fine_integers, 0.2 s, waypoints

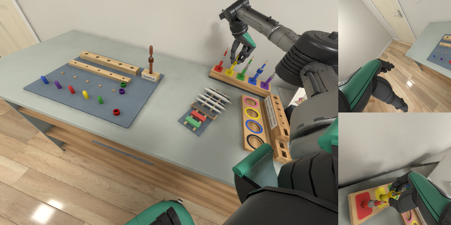R 496 -679 915, -13 4 -99, -29 -96 0, 14, tips 14 32 124, 24 61 126, 6 60 125, -10 43 56, -22 42 51. L 485 287 1290, 0 0 -100, -95 -30 0, 96, tips 15 12 123, 21 -106 124, 4 -106 125, -13 -107 122, -28 -104 102. Base. Head -32 39. Camera 166 -46 1208, 50 -42 -76, -52 -84 12
49570,-67851,91495,-30785,4621,2175,1426,1433,3170,12353,2426,6143,12564,565,6049,12457,-1010,4289,5590,-2192,4205,5061,48467,28699,128961,-25312,18582,2,9600,1506,1199,12309,2110,-10567,12423,402,-10620,12530,-1254,-10690,12154,-2814,-10437,10222,0,0,0,-5658,6825

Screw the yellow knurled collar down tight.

49595,-67859,91551,-30810,4488,2181,57,1333,3170,12353,2526,6143,12564,565,5949,12457,-1015,4258,5592,-2126,4128,5122,48459,28741,128948,-25317,18584,-2,9600,1504,1199,12309,2110,-10566,12423,402,-10620,12530,-1255,-10690,12154,-2815,-10437,10222,-4,-3,-3,-5659,6811
